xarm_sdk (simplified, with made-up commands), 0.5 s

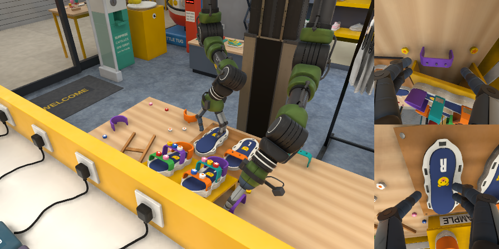R 370 -24 56, 19 6 -98, -1 100 5, 60, tips 0 -39 146, 12 38 147, -12 39 147. L 605 224 73, -2 -33 -94, 100 -6 0, 97, tips 0 57 145, 12 -56 146, -12 -56 146. Base. Camera 1102 439 691, -64 -51 -57, -60 80 -3
right.set_servo_cartesian([370.0, -23.8, 55.8, 176.9, 11.2, -179.8])
right.set_gripper_position(407)
right.move_thumb(0.0, -39.1, 145.7)
right.move_index(11.5, 38.0, 146.7)
right.move_middle(-11.5, 38.7, 147.1)
left.set_servo_cartesian([605.3, 223.7, 72.8, 179.9, 19.5, 86.6])
left.set_gripper_position(651)
left.move_thumb(0.0, 57.4, 145.5)
left.move_index(11.5, -56.2, 146.4)
left.move_middle(-11.5, -56.2, 146.3)
base.move(0.0, 0.0, 0.0)

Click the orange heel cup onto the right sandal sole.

right.set_servo_cartesian([323.8, -130.4, 76.7, 174.3, 7.9, -170.5])
right.set_gripper_position(608)
right.move_thumb(0.0, -53.4, 145.6)
right.move_index(11.5, 52.3, 146.5)
right.move_middle(-11.5, 52.7, 147.0)
left.set_servo_cartesian([604.7, 222.5, 73.3, 179.9, 19.5, 86.6])
left.set_gripper_position(652)
left.move_index(11.5, -56.7, 146.3)
left.move_middle(-11.5, -56.7, 146.3)
base.move(-0.1, -0.2, 0.0)
